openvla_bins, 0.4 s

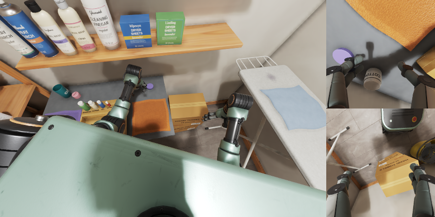R 329 79 675, 0 46 89, -96 -23 12, 126, tips 0 -75 146, 12 74 147, -12 74 147. L -186 -130 823, -11 31 94, -76 59 -29, 77, tips 0 48 146, 12 -47 146, -12 -47 146. Base. Camera 728, 0 -46 -89

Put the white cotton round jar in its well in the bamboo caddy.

128 128 128 128 128 128 255 128 128 128 128 128 128 128 128 128 132 114 140 123 129 133 157 128 128 128 128 128 128 128 128 128 128 128 128
